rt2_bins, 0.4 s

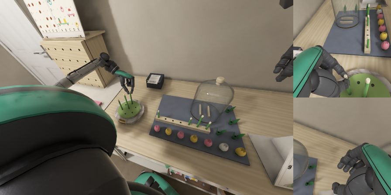R 565 -54 317, 0 0 -100, 100 0 0, 30, tips 15 24 125, 21 69 126, 4 70 125, -12 70 122, -28 72 109. L 363 447 135, -29 -36 -89, -77 64 -1, 0, tips 16 -37 124, 16 -54 125, 6 -45 63, -10 -43 56, -22 -41 51. Base. Head 42 38. Camera 127 58 501, 49 53 -69, 66 -74 -10

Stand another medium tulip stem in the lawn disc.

0 128 128 128 128 128 128 175 128 128 128 128 128 128 128 128 128 128 128 128 128 128 128 124 131 124 122 120 128 255 128 128 128 128 128 128 128 128 128 128 128 128 128 128 128 128 128 128 128 128
